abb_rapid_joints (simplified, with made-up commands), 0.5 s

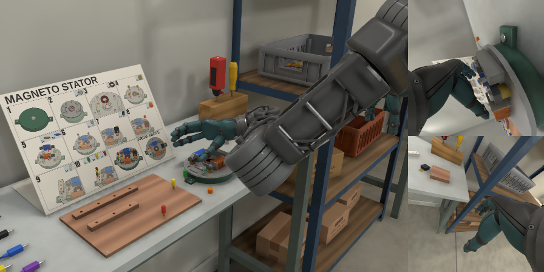R joints 82 30 -107 131 35 -89 107, 384 -31 109, 0 0 -100, 100 0 0, 86, tips 15 -4 125, 24 97 125, 6 98 125, -10 40 66. L joints 10 45 -33 100 -34 -105 22, 435 517 69, -39 88 -27, -91 -41 -4, 96, tips 15 9 124, 20 -102 125, 4 -103 125, -12 -103 122. Torso joints 407. Base. Camera -473 733 529, 88 -25 -41, -27 -96 1
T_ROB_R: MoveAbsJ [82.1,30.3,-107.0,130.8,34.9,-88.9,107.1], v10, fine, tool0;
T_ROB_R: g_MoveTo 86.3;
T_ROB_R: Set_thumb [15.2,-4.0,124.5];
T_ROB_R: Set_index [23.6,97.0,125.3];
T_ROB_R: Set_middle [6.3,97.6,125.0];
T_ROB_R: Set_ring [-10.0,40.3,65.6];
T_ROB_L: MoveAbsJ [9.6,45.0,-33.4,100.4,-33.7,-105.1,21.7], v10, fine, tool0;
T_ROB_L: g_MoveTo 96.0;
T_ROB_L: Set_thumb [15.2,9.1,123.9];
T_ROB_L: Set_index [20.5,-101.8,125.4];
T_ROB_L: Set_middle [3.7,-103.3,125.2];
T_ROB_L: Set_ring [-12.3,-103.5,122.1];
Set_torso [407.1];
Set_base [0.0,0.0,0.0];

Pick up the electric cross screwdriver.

T_ROB_R: g_MoveTo 86.2;
T_ROB_R: Set_thumb [15.2,-4.0,124.4];
T_ROB_R: Set_index [24.1,97.2,125.3];
T_ROB_R: Set_middle [6.3,97.8,125.0];
T_ROB_R: Set_ring [-10.0,40.3,65.9];
T_ROB_L: MoveAbsJ [10.9,49.0,-29.4,109.4,-30.9,-109.6,14.1], v150, fine, tool0;
T_ROB_L: g_MoveTo 52.1;
T_ROB_L: Set_thumb [16.3,-23.8,123.7];
T_ROB_L: Set_index [20.2,-79.1,125.4];
T_ROB_L: Set_middle [3.8,-83.7,125.2];
T_ROB_L: Set_ring [-12.3,-85.2,121.3];
